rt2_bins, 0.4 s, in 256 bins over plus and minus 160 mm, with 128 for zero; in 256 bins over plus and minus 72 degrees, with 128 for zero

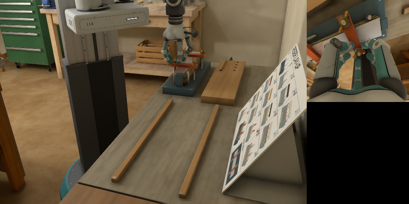R 299 271 92, 0 1 -100, -52 -85 0, 47, tips 0 -29 146, 27 -9 146, 19 27 147, -19 26 147, -28 -9 147. Camera 1382 -328 491, -82 37 -44, 43 90 -5

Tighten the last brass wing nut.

0 127 127 146 128 128 184 182 128 126 128 130 127 128 128 127 128 128 127 128 127 128 128
